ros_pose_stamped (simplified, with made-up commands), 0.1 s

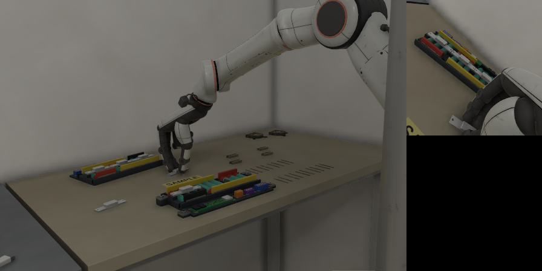R 607 516 822, 0 0 -100, 58 82 0, 12, tips 22 46 178, 34 79 179, 9 79 179, -14 57 94, -30 55 85. Base. Camera -518 355 1149, 98 7 -21, 7 -100 -3
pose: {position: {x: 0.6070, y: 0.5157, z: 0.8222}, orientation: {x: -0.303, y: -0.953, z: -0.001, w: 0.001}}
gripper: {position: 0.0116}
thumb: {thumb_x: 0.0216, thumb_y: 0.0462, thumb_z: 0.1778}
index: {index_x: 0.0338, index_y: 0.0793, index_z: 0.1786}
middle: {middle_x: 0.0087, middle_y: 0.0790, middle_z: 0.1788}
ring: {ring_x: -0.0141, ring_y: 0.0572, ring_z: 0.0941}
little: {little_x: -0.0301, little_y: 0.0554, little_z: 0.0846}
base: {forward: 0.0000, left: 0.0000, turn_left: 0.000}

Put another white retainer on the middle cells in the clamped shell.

pose: {position: {x: 0.6066, y: 0.5159, z: 0.8218}, orientation: {x: -0.303, y: -0.953, z: -0.002, w: 0.000}}
gripper: {position: 0.0000}
thumb: {thumb_x: 0.0216, thumb_y: 0.0540, thumb_z: 0.1758}
index: {index_x: 0.0335, index_y: 0.0782, index_z: 0.1781}
middle: {middle_x: 0.0086, middle_y: 0.0790, middle_z: 0.1773}
ring: {ring_x: -0.0141, ring_y: 0.0572, ring_z: 0.0901}
little: {little_x: -0.0296, little_y: 0.0559, little_z: 0.0811}
base: {forward: 0.0001, left: 0.0001, turn_left: 0.000}
